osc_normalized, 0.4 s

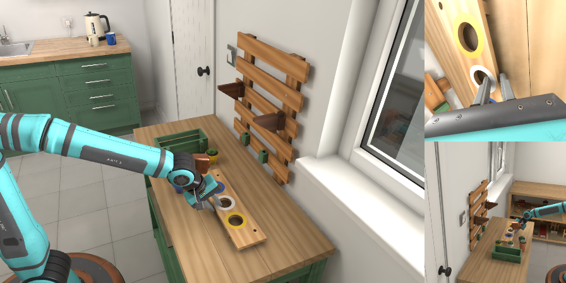R 612 -253 25, 49 -13 -87, -84 22 -50, 22. Base. Camera 154 -843 767, 51 67 -54, 80 -61 0

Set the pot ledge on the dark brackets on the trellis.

[0.009, 0.058, 0.364, 0.000, 0.000, 0.000, 1.00, 0.000, 0.000, 0.000]
